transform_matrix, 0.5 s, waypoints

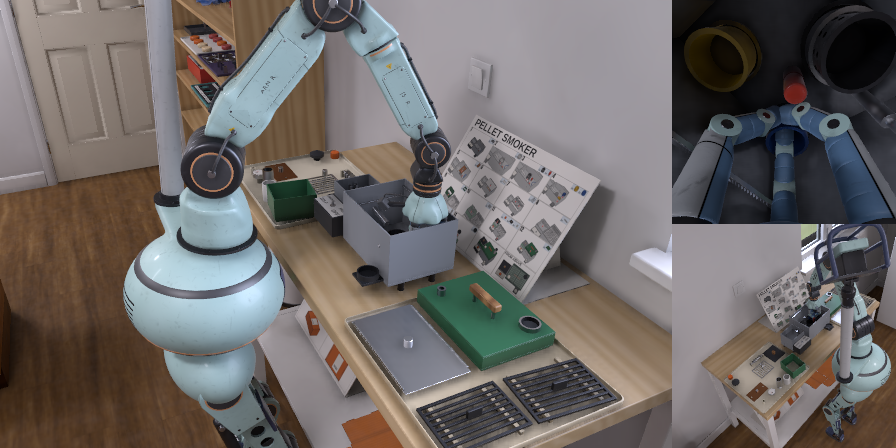R 401 -139 67, 0 0 -100, 89 45 0, 0, tips 0 -8 146, 6 -2 144, -8 6 147. Base. Camera -236 -1088 786, 36 79 -50, 91 -41 -1
matrix: -0.452 0.892 0.003 0.401 0.892 0.452 0.004 -0.139 0.002 0.004 -1.000 0.067; gripper: 0.000; thumb: 0.000 -0.008 0.146; index: 0.006 -0.002 0.144; middle: -0.008 0.006 0.147
base: 0.000 0.000 0.000

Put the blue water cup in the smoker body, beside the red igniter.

matrix: -0.452 0.892 0.002 0.401 0.892 0.452 0.004 -0.139 0.003 0.003 -1.000 0.067; gripper: 0.014; thumb: 0.000 -0.016 0.147; index: 0.014 0.007 0.146; middle: -0.014 0.008 0.147
